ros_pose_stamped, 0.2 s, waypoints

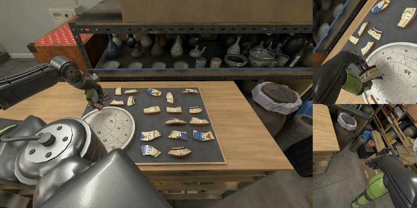R 331 -353 363, 0 0 -100, 100 0 0, 96, tips 15 -12 123, 21 106 124, 4 106 125, -13 107 122, -28 104 102. L 182 580 132, -26 -14 -96, -83 -48 29, 31, tips 15 -25 124, 24 -71 125, 6 -71 125, -10 -43 56, -22 -42 51. Base. Head 46 46. Camera 75 58 592, 49 50 -72, 71 -70 0
right_pose: {position: {x: 0.3314, y: -0.3526, z: 0.3629}, orientation: {x: -0.707, y: -0.707, z: 0.000, w: 0.001}}
right_gripper: {position: 0.0960}
right_thumb: {thumb_x: 0.0150, thumb_y: -0.0121, thumb_z: 0.1231}
right_index: {index_x: 0.0211, index_y: 0.1057, index_z: 0.1242}
right_middle: {middle_x: 0.0040, middle_y: 0.1063, middle_z: 0.1253}
right_ring: {ring_x: -0.0125, ring_y: 0.1067, ring_z: 0.1216}
right_little: {little_x: -0.0281, little_y: 0.1044, little_z: 0.1022}
left_pose: {position: {x: 0.1820, y: 0.5795, z: 0.1316}, orientation: {x: 0.856, y: -0.496, z: -0.077, w: 0.127}}
left_gripper: {position: 0.0308}
left_thumb: {thumb_x: 0.0147, thumb_y: -0.0253, thumb_z: 0.1241}
left_index: {index_x: 0.0235, index_y: -0.0712, index_z: 0.1251}
left_middle: {middle_x: 0.0060, middle_y: -0.0710, middle_z: 0.1248}
left_ring: {ring_x: -0.0100, ring_y: -0.0431, ring_z: 0.0558}
left_little: {little_x: -0.0220, little_y: -0.0420, little_z: 0.0511}
base: {forward: 0.0000, left: 0.0000, turn_left: 0.000}
head: {pan: 0.795, tilt: 0.800}

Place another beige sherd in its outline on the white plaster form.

right_pose: {position: {x: 0.3314, y: -0.3527, z: 0.3634}, orientation: {x: -0.707, y: -0.707, z: 0.000, w: 0.001}}
left_pose: {position: {x: 0.1636, y: 0.6016, z: 0.1262}, orientation: {x: 0.915, y: -0.367, z: -0.066, w: 0.152}}
left_gripper: {position: 0.0159}
left_thumb: {thumb_x: 0.0153, thumb_y: -0.0355, thumb_z: 0.1221}
left_index: {index_x: 0.0233, index_y: -0.0660, index_z: 0.1239}
left_middle: {middle_x: 0.0057, middle_y: -0.0671, middle_z: 0.1233}
left_ring: {ring_x: -0.0102, ring_y: -0.0433, ring_z: 0.0556}
left_little: {little_x: -0.0217, little_y: -0.0420, little_z: 0.0512}
base: {forward: 0.0001, left: -0.0001, turn_left: 0.000}
head: {pan: 0.793, tilt: 0.800}
